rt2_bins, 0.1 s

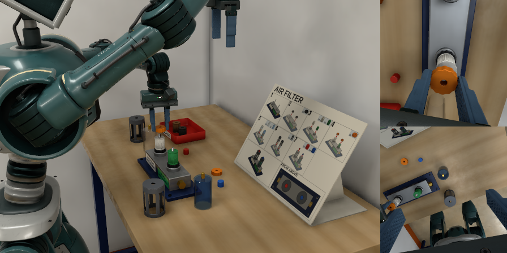R 479 -27 477, 0 0 -100, 0 -100 0, 110. L 354 246 153, 0 0 -100, -100 -2 0, 33. Base. Camera 156 -1096 674, 20 91 -36, 98 -22 -1

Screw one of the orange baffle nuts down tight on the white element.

0 128 128 128 128 128 128 0 128 128 127 128 129 133 252 128 128 128
